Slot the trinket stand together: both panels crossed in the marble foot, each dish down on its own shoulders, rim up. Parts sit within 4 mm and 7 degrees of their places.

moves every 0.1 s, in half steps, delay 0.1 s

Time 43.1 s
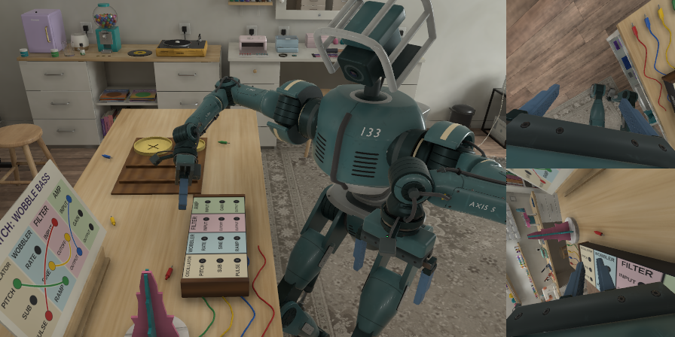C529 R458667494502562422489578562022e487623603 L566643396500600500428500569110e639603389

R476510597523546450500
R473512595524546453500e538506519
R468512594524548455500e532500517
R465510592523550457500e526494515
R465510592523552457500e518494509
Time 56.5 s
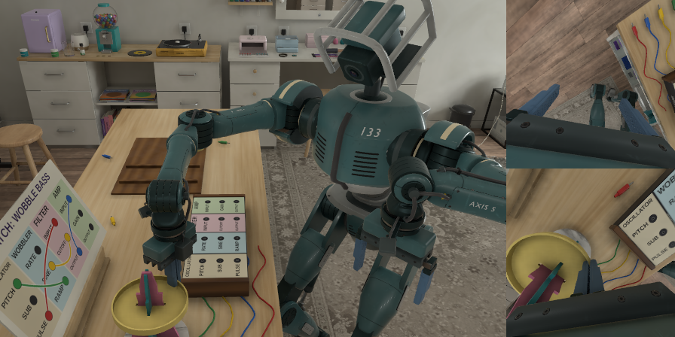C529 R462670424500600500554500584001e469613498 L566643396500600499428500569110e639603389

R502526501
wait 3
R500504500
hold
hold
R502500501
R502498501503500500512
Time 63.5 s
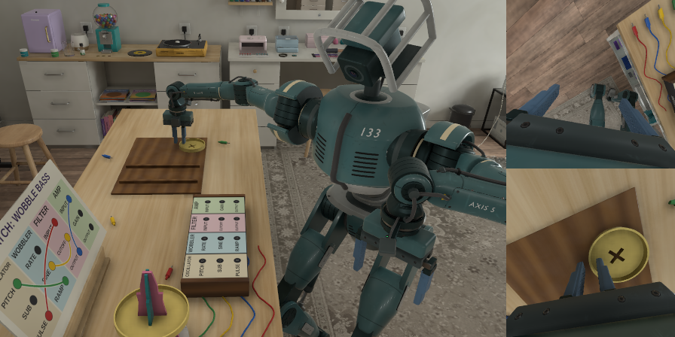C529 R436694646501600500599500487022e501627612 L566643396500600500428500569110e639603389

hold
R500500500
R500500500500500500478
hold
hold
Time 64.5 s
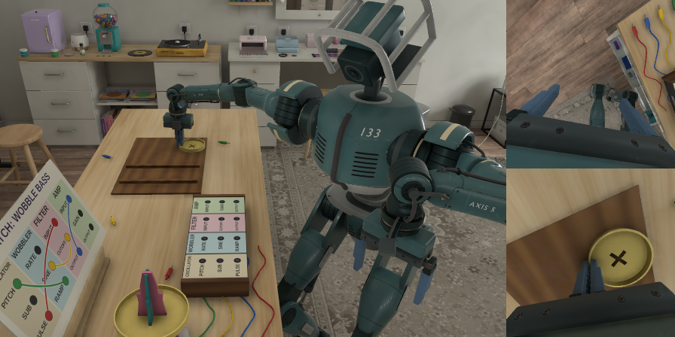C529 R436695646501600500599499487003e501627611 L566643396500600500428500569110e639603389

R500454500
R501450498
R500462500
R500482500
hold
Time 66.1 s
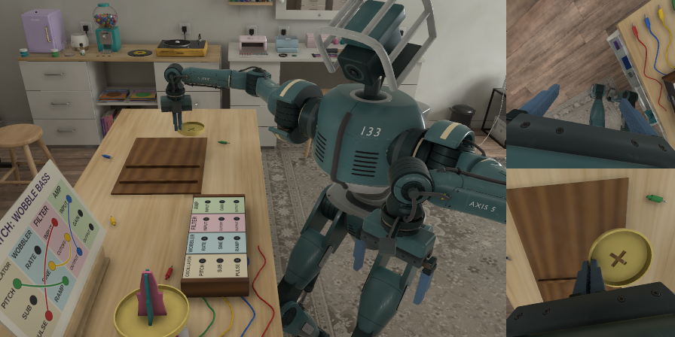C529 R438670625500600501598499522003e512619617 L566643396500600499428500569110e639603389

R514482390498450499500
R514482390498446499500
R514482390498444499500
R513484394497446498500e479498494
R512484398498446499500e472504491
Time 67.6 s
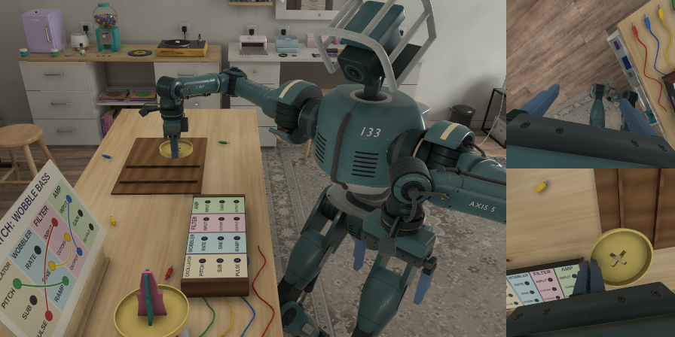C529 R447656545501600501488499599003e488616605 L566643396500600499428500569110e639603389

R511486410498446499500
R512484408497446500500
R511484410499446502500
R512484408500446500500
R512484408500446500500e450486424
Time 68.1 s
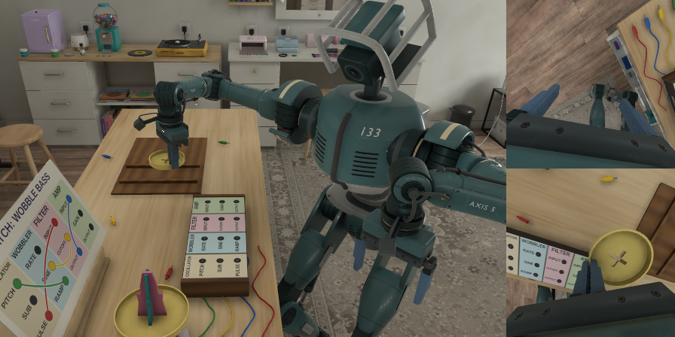C529 R450652521500600500441500581003e473614590 L566643396500600499428500569110e639603389

R510484407500446500500e455482420
R512484406499446502500
R510484404497446500500
R511482403497446500500
R511482403500446500500
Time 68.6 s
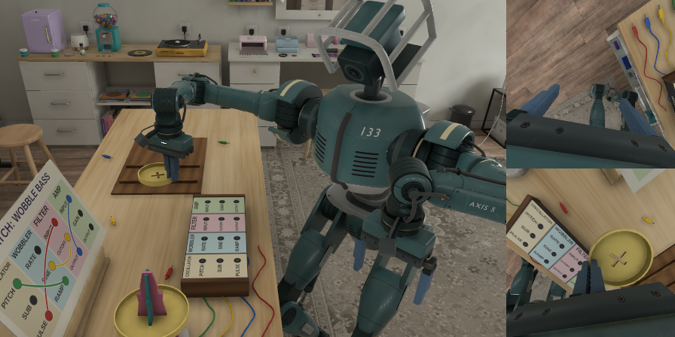C529 R453648496500600500409500542003e461611568 L566643396500600500428500569110e639603389

R514482400500446500500
R512482398499446502500
R512482396499446502500
R513482394499446502500e504478395
R514482393499448502500
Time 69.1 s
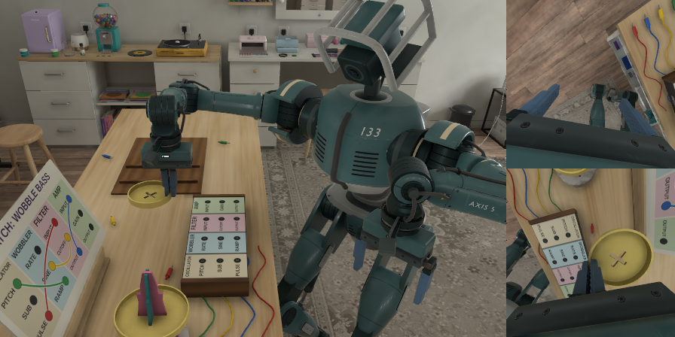C529 R456643469501600500400501494003e456607542 L566643396500600499428500569110e639603389

R512480391499450502500
R512480391497452500500
R512480391497454500500
R511482393499458502500
R511484393499460502500
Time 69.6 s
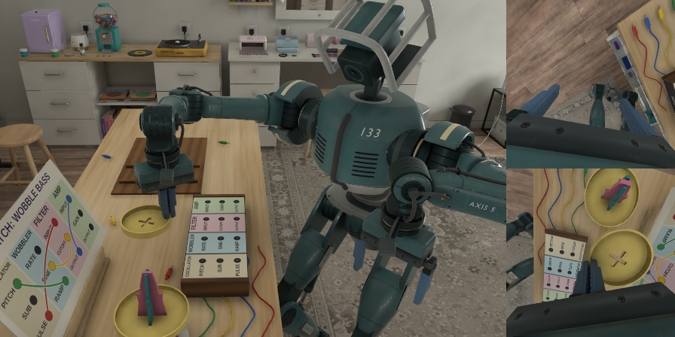C529 R459638441501600500413501451003e463602513 L566643396500600499428500569110e639603389

R510492404499466502500
R507504422499474502500
R503518450499484502500
R499526474499492502500
R497520490
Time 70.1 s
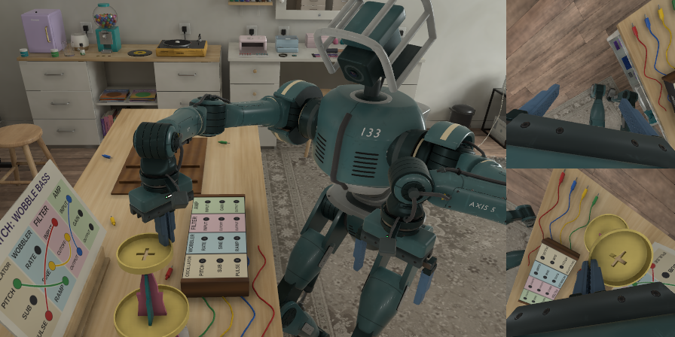C529 R462638419501600500430501429003e478600490 L566643396500600499428500569110e639603389

hold
hold
hold
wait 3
R499498502
hold
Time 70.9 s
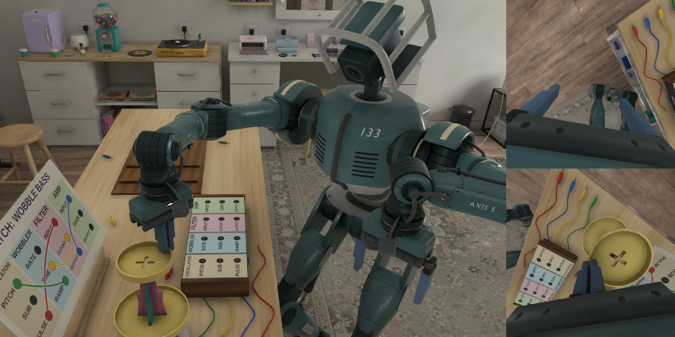C529 R462641417500600500431500428003e479601489 L566643396500600500428500569110e639603389

R502498501500498500500
hold
R500502500
R500514500
R500524500
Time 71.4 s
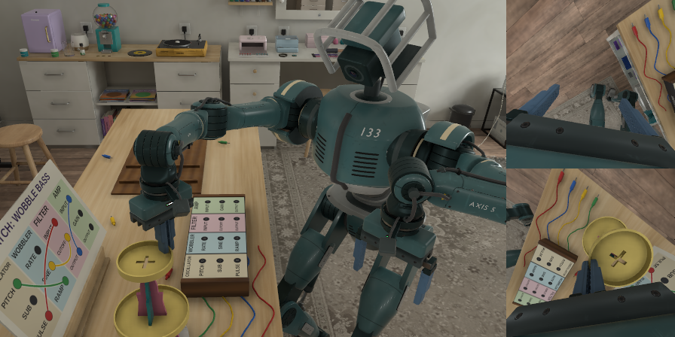C529 R462641418500600500431500427003e479601489 L566643396500600500428500569110e639603389

R501522498
R500514500
R500510500
R499510502
R500510500
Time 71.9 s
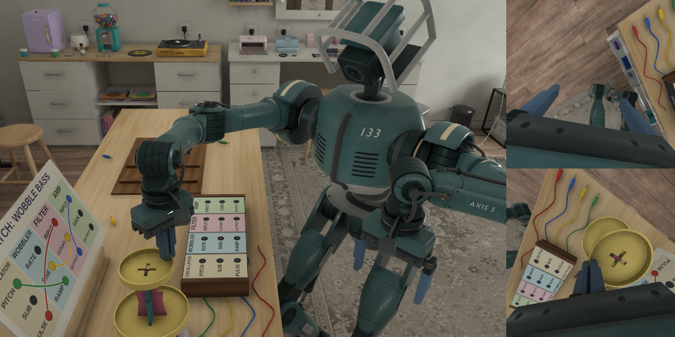C529 R462645417500600500431500427003e477604490 L566643396500600500428500569110e639603389

R500508500
R500510500
R500512500
hold
hold
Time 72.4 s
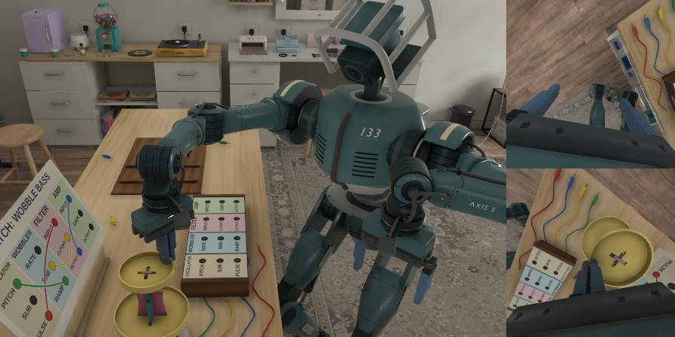C529 R462647418500600499431500427003e477605490 L566643396500600500428500569110e639603389

hold
R500516500
R500532500501500498500
R500546500502498497500
R500548500
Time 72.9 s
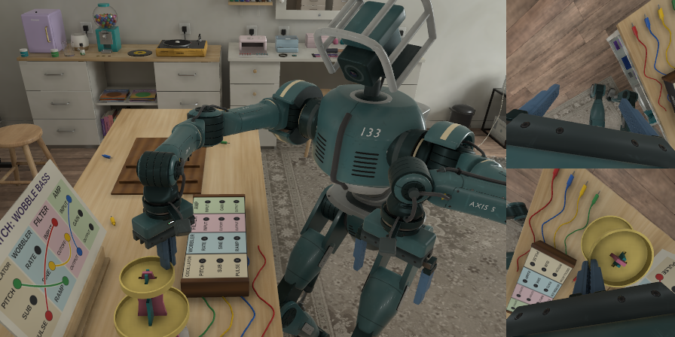C529 R462652418501600500431500427003e476607490 L566643396500600499428500569110e639603389

R500542500
R500530500
R500516500
R502508501
hold
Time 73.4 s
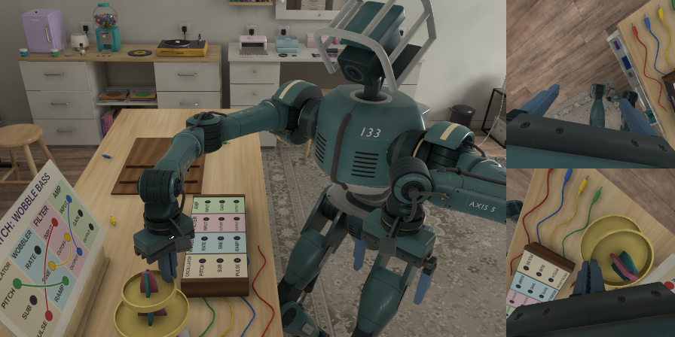C529 R462659418501600500432501427003e476611491 L566643396500600499428500569110e639603389

hold
R500500500
R500496500501500498510
hold
hold
hold
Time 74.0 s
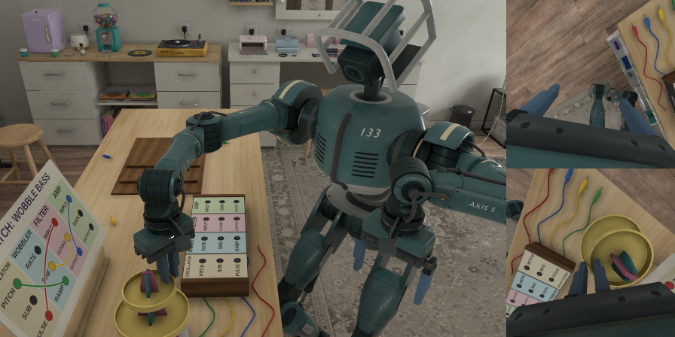C529 R462659418501600501432501427013e476611491 L566643396500600500428500569110e639603389

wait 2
R502484501
R503466502
R508450509
R515444517500500500537
R528444529
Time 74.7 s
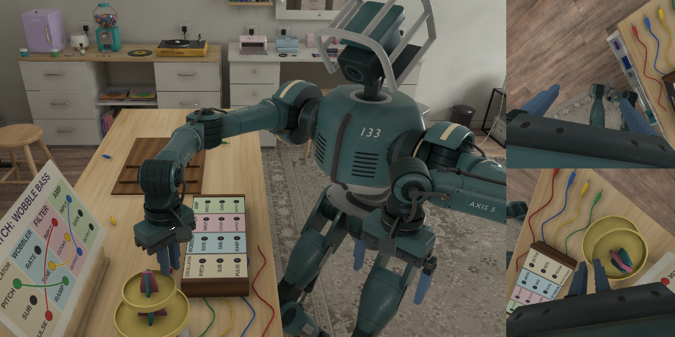C529 R463653418502600501432502427013e475608491 L566643396500600500428500569110e639603389

R541450536
R542462540
R539472538
R533480530
R524486521
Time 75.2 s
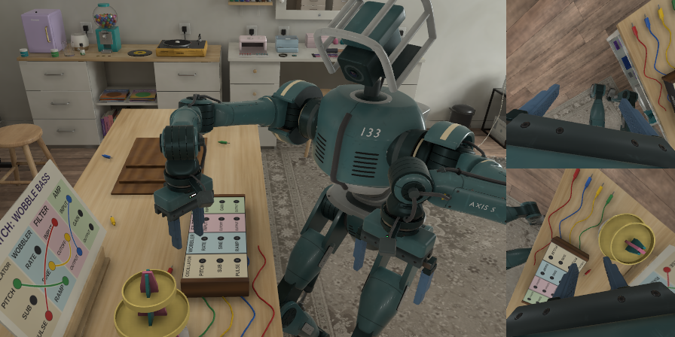C529 R472641427501600500432501427050e470603500 L566643396500600500428500569110e639603389

R514492511
hold
hold
hold
hold
hold
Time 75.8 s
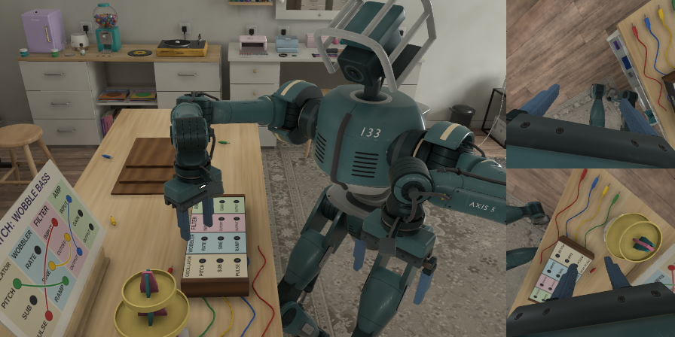C529 R475639430501600501432501427050e468602502 L566643396500600500428500569110e639603389

R500502500
hold
hold
hold
hold
hold
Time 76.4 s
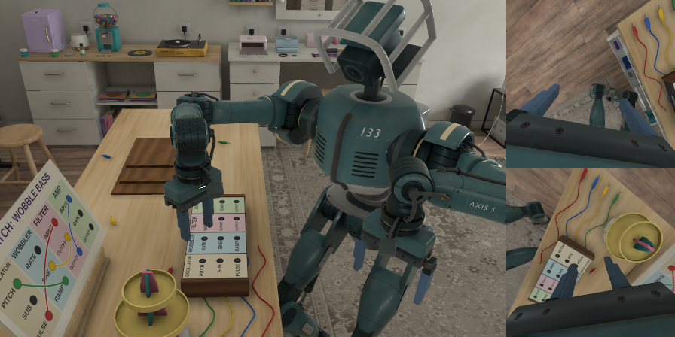C529 R475639430501600501432501427050e468602502 L566643396500600500428500569110e639603389

hold
hold
hold
hold
hold
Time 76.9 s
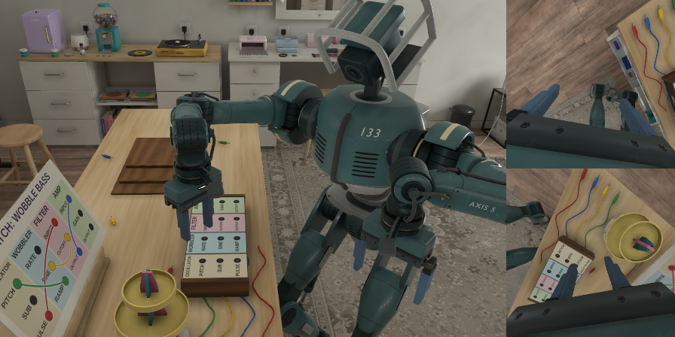C529 R475639430501600501432501427050e468602502 L566643396500600500428500569110e639603389

done
